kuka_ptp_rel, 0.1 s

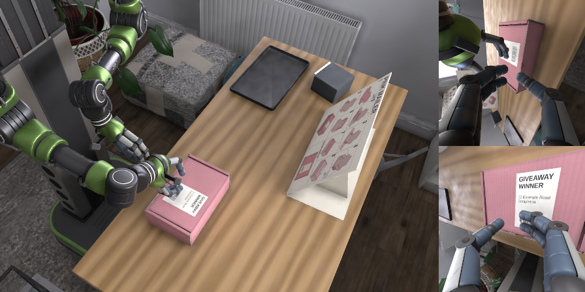R joints -1 -9 96 69 -82 74, 443 -45 926, 23 47 -85, 12 -88 -45, 25, tips 0 -22 145, 12 20 147, -12 20 147. L joints -70 -13 112 -13 -93 68, 323 -59 967, 81 -1 -59, -59 0 -81, 14, tips 0 16 146, 12 -15 146, -12 -15 146. Torso joints 768. Base. Camera 818 -522 1900, -28 53 -80, 87 50 3

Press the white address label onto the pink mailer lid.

R: PTP_REL {A1 0.11, A2 -0.06, A3 3.22, A4 -0.27, A5 -1.28, A6 2.92}
R: GRIP(25.9)
L: PTP_REL {A1 0.06, A2 0.01, A3 -0.02, A4 0.02, A5 0.01, A6 -0.05}
L: GRIP(14.5)
